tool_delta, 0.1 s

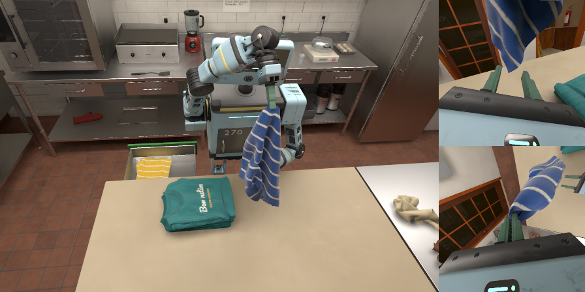R 183 472 730, 15 82 -55, -6 56 82, 4. L 248 1001 793, -15 3 -99, -91 39 15, 43. Base. Camera 2004, 2 67 75, 100 -3 0

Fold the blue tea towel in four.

R500500500500500500498 L500500507499500516500
